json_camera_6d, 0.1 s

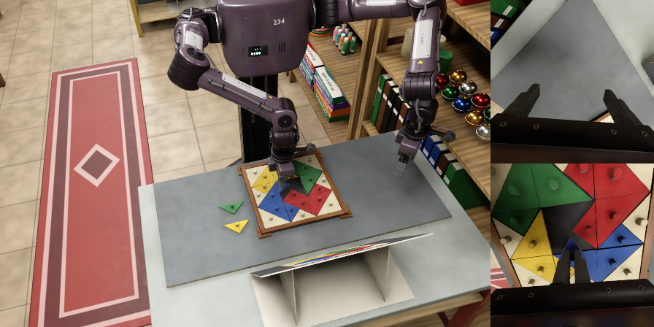R 119 60 1406, 4 67 74, 19 72 -66, 6. L 486 -4 1314, 4 67 75, -52 65 -55, 100. Base. Camera 1153, -5 -67 -74
{"right": {"position": [0.119, 0.060, 1.406], "rotation": [0.980, -0.172, 0.098, 0.193, 0.723, -0.664], "gripper": 0.006}, "left": {"position": [0.486, -0.004, 1.314], "rotation": [0.853, 0.364, -0.374, -0.521, 0.651, -0.552], "gripper": 0.100}, "base": [0.000, 0.000, 0.000]}

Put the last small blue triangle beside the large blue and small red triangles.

{"right": {"position": [0.126, 0.060, 1.409], "rotation": [0.971, -0.208, 0.119, 0.234, 0.712, -0.662], "gripper": 0.006}, "left": {"position": [0.492, -0.005, 1.309], "rotation": [0.852, 0.360, -0.379, -0.521, 0.652, -0.552], "gripper": 0.100}, "base": [0.000, 0.000, 0.001]}
